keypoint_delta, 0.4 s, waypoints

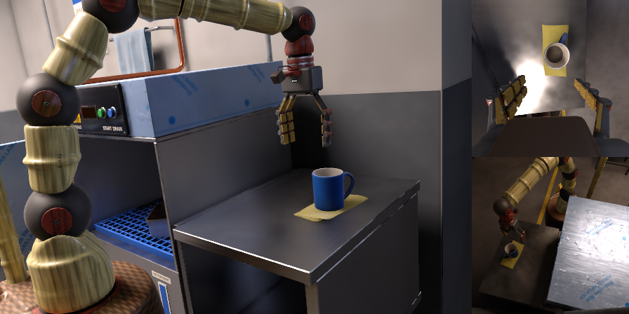R 152 207 961, -1 100 0, 66 0 -75, 108. Camera 1298, -3 23 97, 99 12 0

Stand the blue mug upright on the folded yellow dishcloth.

done
